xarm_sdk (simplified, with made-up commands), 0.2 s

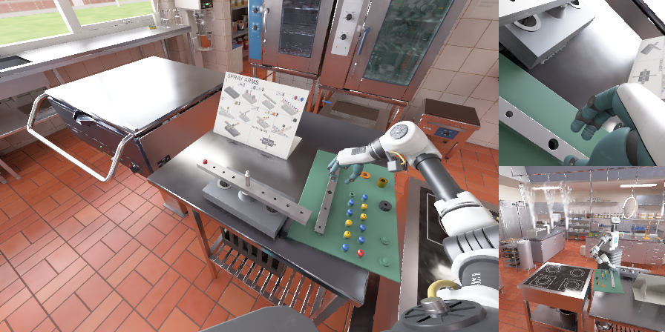R 436 -472 101, 1 0 -100, 66 75 1, 25, tips 15 27 125, 24 67 125, 6 67 125, -10 40 66, -22 39 60. Base. Head -17 44. Camera 70 -31 622, 69 -21 -69, -29 -96 0
arm.set_servo_cartesian([436.1, -471.8, 101.3, 179.6, 0.2, 138.8])
arm.set_gripper_position(218)
arm.move_thumb(14.9, 27.3, 124.6)
arm.move_index(24.0, 67.1, 125.1)
arm.move_middle(6.0, 66.7, 125.4)
arm.move_ring(-9.8, 40.2, 65.6)
arm.move_little(-21.6, 38.8, 59.8)
base.move(0.0, 0.0, 0.0)
head.move(-17.1, 43.5)

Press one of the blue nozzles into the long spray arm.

arm.set_servo_cartesian([411.2, -520.0, 88.6, 180.0, 0.3, 138.3])
arm.set_gripper_position(214)
arm.move_thumb(15.0, 27.3, 124.7)
arm.move_index(24.6, 66.5, 125.2)
arm.move_ring(-9.8, 40.3, 65.3)
arm.move_little(-21.6, 39.3, 59.7)
